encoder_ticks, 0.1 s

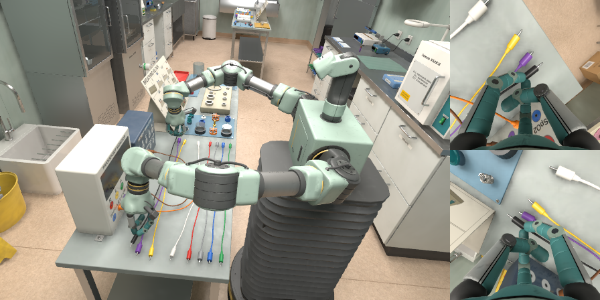R joints 103 32 -116 75 -118 102 98, 598 -304 902, 1 -26 -97, -1 97 -26, 13, tips 0 28 103, 8 2 144, -8 2 144. L joints 107 28 -122 76 -111 94 92, 608 275 903, 6 25 -97, 23 94 26, 13, tips 0 -28 103, 7 -3 145, -7 -3 145. Torso joints 308. Base. Camera 356 798 1614, 0 -82 -58, -100 -6 7
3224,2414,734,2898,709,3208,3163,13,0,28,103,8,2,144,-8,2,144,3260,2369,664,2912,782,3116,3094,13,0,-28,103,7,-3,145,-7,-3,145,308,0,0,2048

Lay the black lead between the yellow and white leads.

3263,2464,736,3048,695,3236,3243,0,0,29,102,-4,-1,138,4,-1,138,3302,2419,663,3044,767,3157,3230,0,0,-29,103,-4,0,138,5,0,139,308,0,0,2048
